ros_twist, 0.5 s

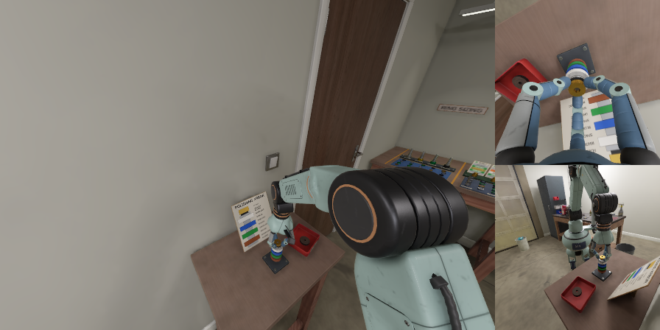R 508 50 124, 1 0 -100, 35 93 0, 25, tips 0 -21 147, 17 10 147, -18 11 147. Base. Camera 64 204 702, 89 -6 -45, -7 -100 0

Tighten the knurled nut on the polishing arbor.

twist: {linear: {x: 0.000, y: 0.000, z: 0.000}, angular: {x: 0.00, y: 0.00, z: 0.00}}
gripper: {position: 0.006}
thumb: {thumb_x: 0.000, thumb_y: 0.030, thumb_z: -0.014}
index: {index_x: -0.031, index_y: -0.019, index_z: -0.021}
middle: {middle_x: 0.034, middle_y: -0.018, middle_z: -0.022}
cmd_vel: {linear: {x: 0.000, y: 0.000}, angular: {z: 0.000}}
